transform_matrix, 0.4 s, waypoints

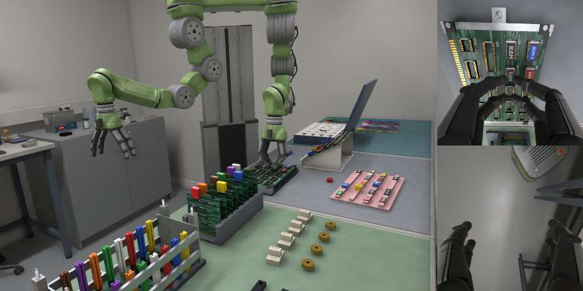R 228 -519 140, 0 0 -100, 57 82 0, 126, tips 18 -74 147, 18 74 147, -18 74 147, -18 -74 147. L 329 51 54, 10 -10 -99, 72 69 0, 11, tips 18 14 145, 18 -13 144, -18 -10 144, -18 8 144. Base. Camera 1348 -353 425, -95 19 -26, 21 98 -6
right matrix: -0.821 0.572 -0.003 0.228 0.572 0.821 0.002 -0.519 0.004 0.000 -1.000 0.140; gripper: 0.126; thumb: 0.018 -0.074 0.147; index: 0.018 0.074 0.147; middle: -0.018 0.074 0.147; ring: -0.018 -0.074 0.147
left matrix: -0.686 0.721 0.097 0.329 0.714 0.693 -0.098 0.051 -0.138 0.002 -0.990 0.054; gripper: 0.011; thumb: 0.018 0.014 0.145; index: 0.018 -0.013 0.144; middle: -0.018 -0.010 0.144; ring: -0.018 0.008 0.144
base: 0.000 0.000 0.000

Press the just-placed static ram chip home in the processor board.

right matrix: -0.821 0.571 -0.004 0.228 0.571 0.821 0.001 -0.519 0.004 -0.001 -1.000 0.140
left matrix: -0.686 0.721 0.097 0.329 0.715 0.693 -0.098 0.051 -0.138 0.002 -0.990 0.056; gripper: 0.008; thumb: 0.018 0.011 0.147; index: 0.018 -0.011 0.147; middle: -0.018 -0.009 0.147; ring: -0.018 0.007 0.147
